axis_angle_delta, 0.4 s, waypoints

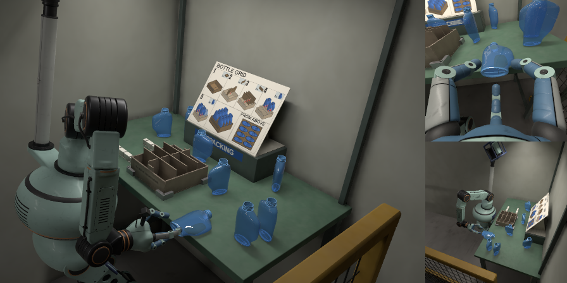R 44 -399 42, 99 -2 -17, -12 -79 -60, 61, tips 0 -38 147, 33 19 147, -33 19 147. Base. Camera -571 -1144 805, 64 63 -43, 73 -68 10

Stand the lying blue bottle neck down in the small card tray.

position: 0.3 0.4 -1.5; rotation: 0.04 -1.00 0.00 9.3; gripper: 6.0; thumb: 0.0 0.1 0.0; index: 0.0 0.0 0.0; middle: 0.1 0.0 0.0
base: 0.0 0.1 0.0
